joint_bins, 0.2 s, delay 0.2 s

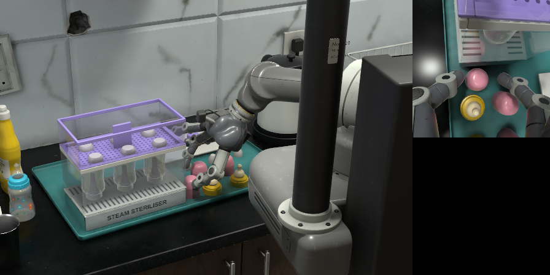R joints 58 107 80 107 108 -64 -127, 590 154 69, 11 59 -80, 98 9 20, 53, tips 0 -40 176, 30 124 157, 0 37 178, -30 122 159. Torso joints 884. Base. Camera -810 524 874, 86 -25 -44, -27 -96 1

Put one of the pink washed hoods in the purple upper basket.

127 126 125 127 128 133 126 60 128 131 127 128 128 128 128 125 128 128 128 128 127 128 128 128
